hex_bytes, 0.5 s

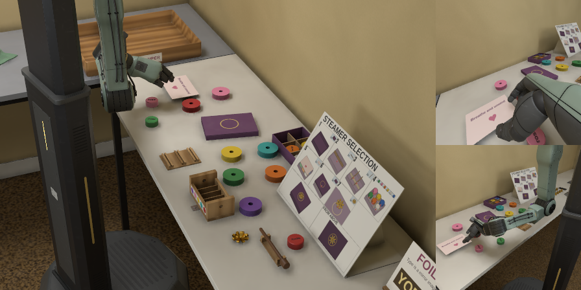R -215 1298 2416, 33 73 60, 89 -1 -47, 38, tips 19 17 149, 19 96 150, 7 52 89, -13 48 80. Base. Camera 1390, 0 55 83, 100 0 0

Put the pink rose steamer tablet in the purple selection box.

49982B518A427F2581AA4800800800800800800800800800800800800800800800
